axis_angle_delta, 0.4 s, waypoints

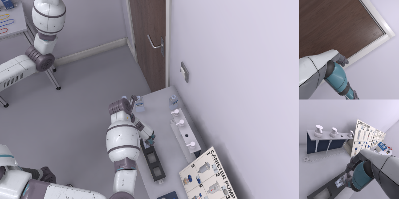R 620 -327 127, 1 1 -100, 17 -99 -1, 19, tips 21 38 153, 34 76 154, 9 78 154. L 821 49 769, 30 -96 0, -96 -30 -2, 119, tips 21 14 152, 30 -130 154, 6 -130 154. Camera 312 -803 1458, 31 41 -86, 75 -66 -5

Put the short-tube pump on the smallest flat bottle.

right position: -0.1 0.0 -0.1; rotation: 0.00 0.04 -1.00 15.6; gripper: 0.4; thumb: 0.2 0.9 -0.2; index: -0.1 -0.5 -0.1; middle: 0.0 -0.4 -0.1
left position: 0.0 0.0 0.0; thumb: 0.0 0.0 0.0
